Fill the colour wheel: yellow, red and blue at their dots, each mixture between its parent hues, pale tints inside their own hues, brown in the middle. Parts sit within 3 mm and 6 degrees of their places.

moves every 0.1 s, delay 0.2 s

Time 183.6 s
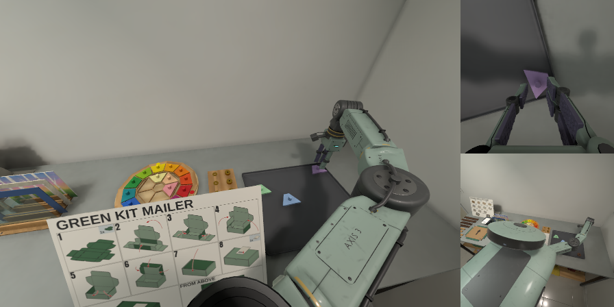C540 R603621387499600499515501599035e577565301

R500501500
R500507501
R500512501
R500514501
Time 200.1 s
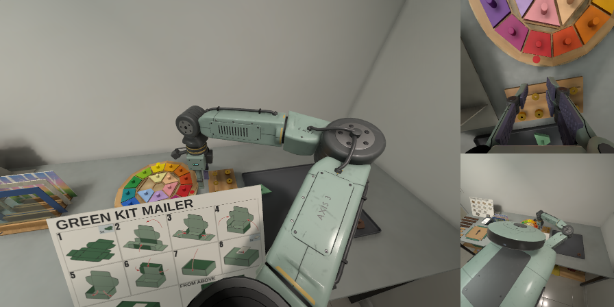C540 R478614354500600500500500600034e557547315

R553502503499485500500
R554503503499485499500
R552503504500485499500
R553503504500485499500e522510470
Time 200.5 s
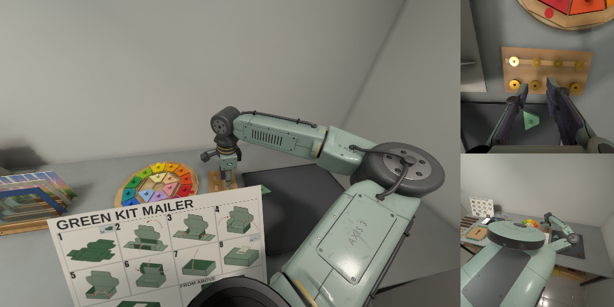C540 R501615355499600500477500597034e572552302

R551504503500485499500e519510472
R548506503500486499500e516510475
R533506502500478500500e510505482
R515503501500462500500e504501492
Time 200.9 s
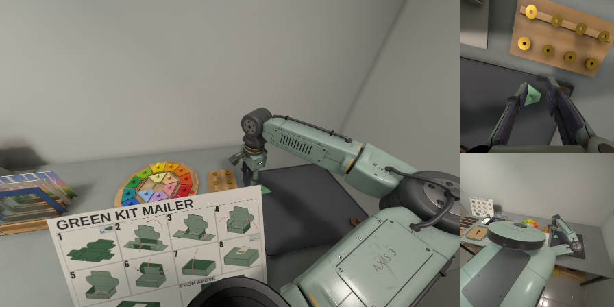C540 R523616357500600500456500590034e582557290

R504500500500448499500e501505500
R500500500500443499500e501510503
R499501500500443499500
R499500500500444500500e500511504
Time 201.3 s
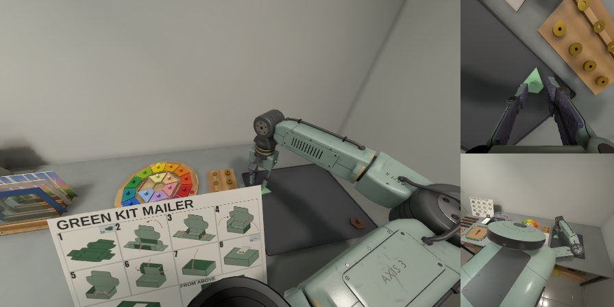C540 R530617357500600500414500551034e585559285

R504503501500455500500
R512509501500473500500
R513511501500490500500
R507507500500497500500
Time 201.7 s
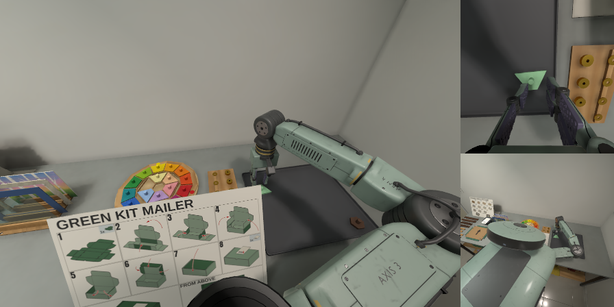C540 R530618357500600500401500483034e585564286

R501502500
hold
hold
R500507500
R500514500
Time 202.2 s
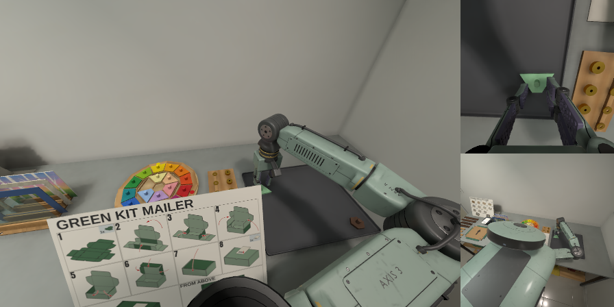C540 R533621357500600500403500478034e586567285

R500515500e501504499
R500511499500500500466
R500507499
R500505500
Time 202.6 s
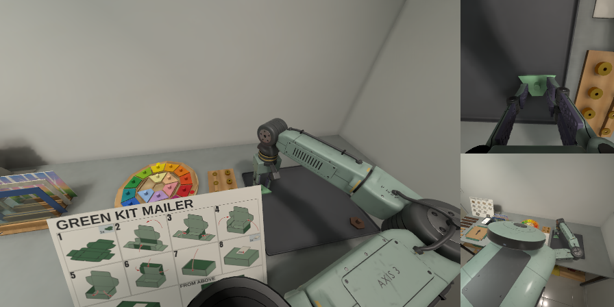C540 R533625357500600500402500478034e586569285

hold
hold
hold
hold
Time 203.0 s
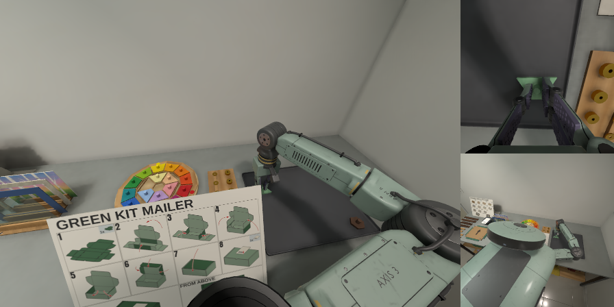C540 R533628357500600500402500478014e587569284

hold
hold
R500500500500500500510
R500500500500500500507
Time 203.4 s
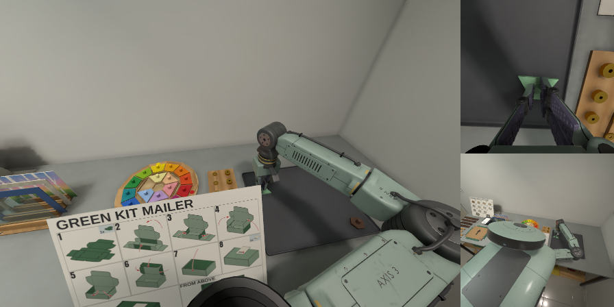C540 R533627357500600500402500478011e587569284

hold
hold
R500500500500503500500
R500500500500510500500
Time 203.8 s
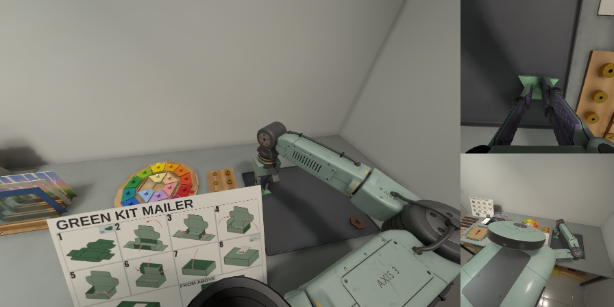C540 R533627357500600500402500478018e587569284

R500500500500511500500
R500500500500506500500
hold
hold
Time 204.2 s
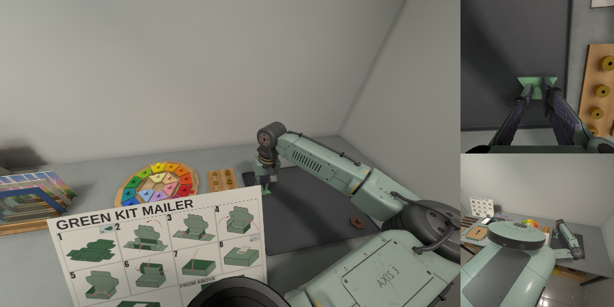C540 R533627357500600500401500489018e587569284

R500500500500500500482
hold
hold
hold
hold
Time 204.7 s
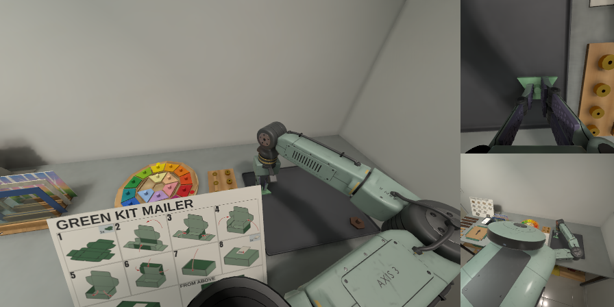C540 R533627357500600500401500489011e587569284

hold
hold
hold
R500490500
R499479500500501500500
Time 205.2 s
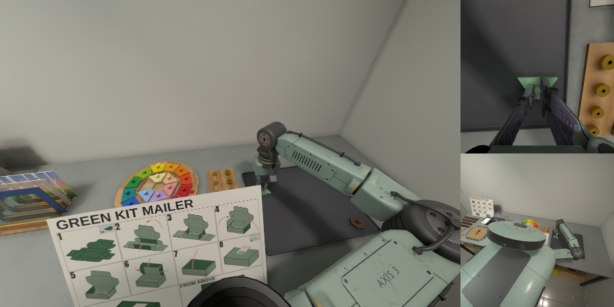C540 R533627357500600500401500489010e587569284

R497472500500504500500
R494473500500511500500e496482503
R495482500500528500500e496482502
R498492501500545500500e497484500
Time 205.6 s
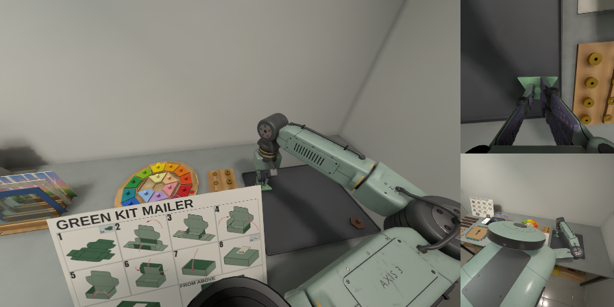C540 R532619357500600500400500494010e586566285

R500500500500554500500e499488497
R500501500500556500500
R500500500500557501500e498488497
R497499500500554501500
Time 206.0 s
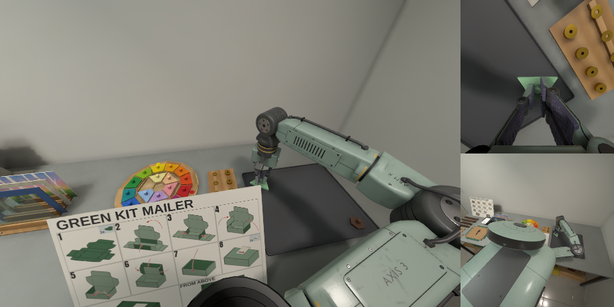C540 R532616357500600500416500555010e585560285

R483495501500539500500
R466491502500522500500e487484518
R454491502500515500500
R448494502500514500500
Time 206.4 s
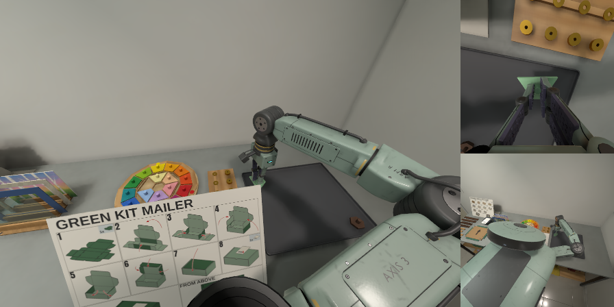C540 R529615358500600500464500593010e583555285

R446498502500514500500
R445499502500515500500e473489532
R445499502500515501500e470488531
R446498503501515501500
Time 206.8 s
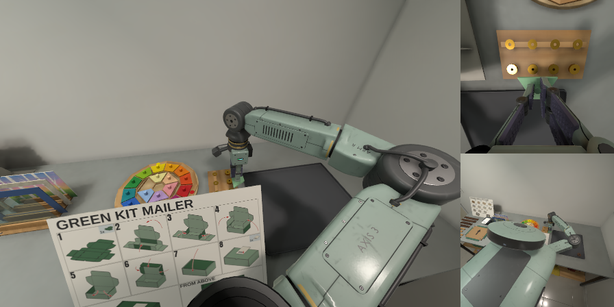C540 R505612359500600500488500599010e574549298

R446499503501515501500
R446500503500515500500
R444500503500513500500e460493529
R445500502500510501500e458491525
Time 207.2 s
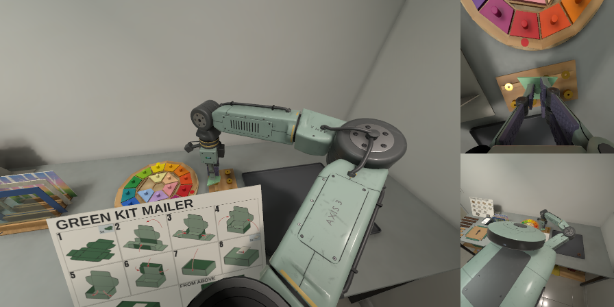C540 R482612360500600500510500600010e561545311

R446501502e454480518
R445502502501502501500e447471512
R446501503501500500500e445471507
R445501502e444480507
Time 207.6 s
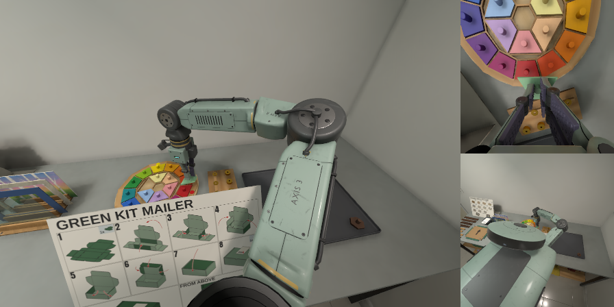C540 R461612361500600499521501598010e542540322

R446502503500498501500e447490508
R446504503501497501500e450498508
R447505503e451502507
R450506502e452505505
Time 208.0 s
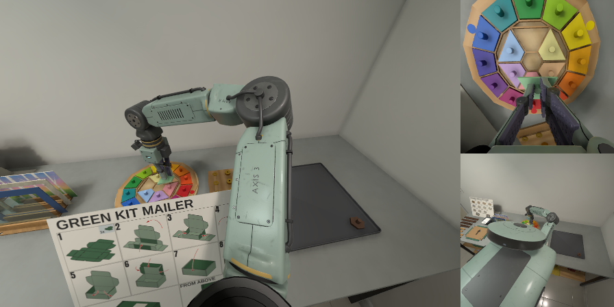C540 R436613362500600499520501598010e518532326

R461509502e462505503
R474512501e473505501
R487508501e486502500
hold
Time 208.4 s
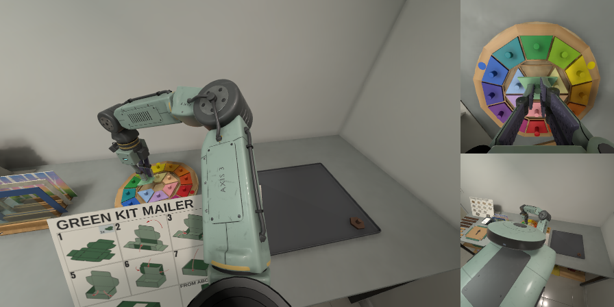C540 R418616363500600500519500598010e499533328

hold
R501500500
R500502500
R500510500e498502501
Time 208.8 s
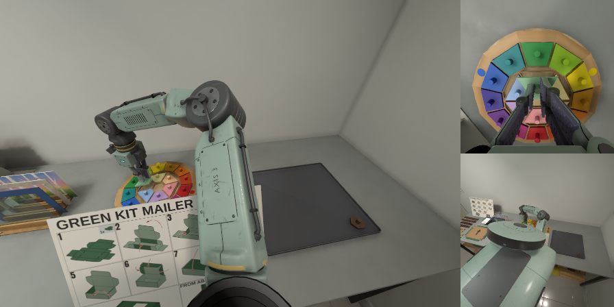C540 R415618363500600500519500598010e495534328

R500518500e496503501
R501519500e496503501
R500514499e497503501
R500506499e498501501
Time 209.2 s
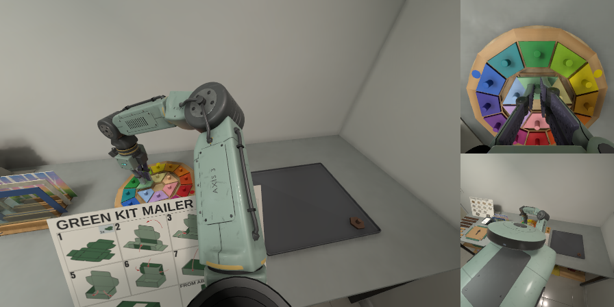C540 R415623363500600500519500598010e494535328

hold
hold
hold
R500500500500500500510
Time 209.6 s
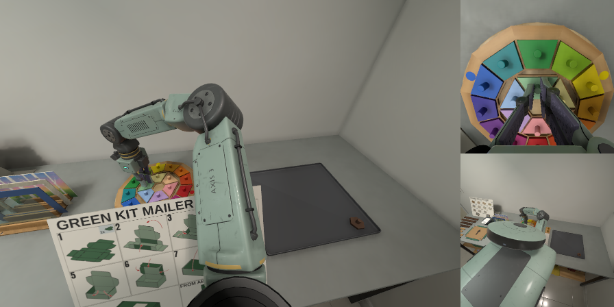C540 R415626363500600500519500598010e494535329

hold
hold
hold
R501498500500500500514
R503486500
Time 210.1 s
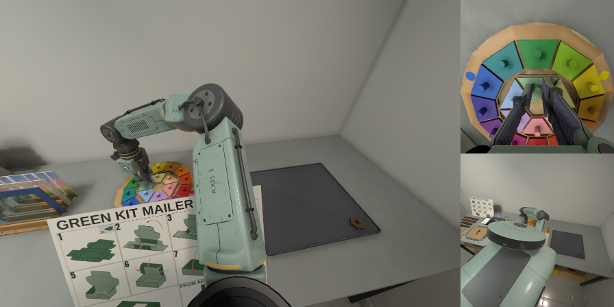C540 R415626363500600500519500598020e494535329

R508474499
R525474496499499500500e530492497
R544481494e549496499
R555491493500499500500e557497496
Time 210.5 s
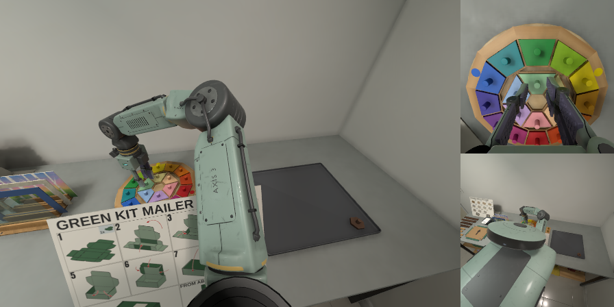C540 R416620362500600500519500598034e496533327

R557496492e557499493
R559498491e559506491
R559499492e560514491
R559500492499499499500e561523491
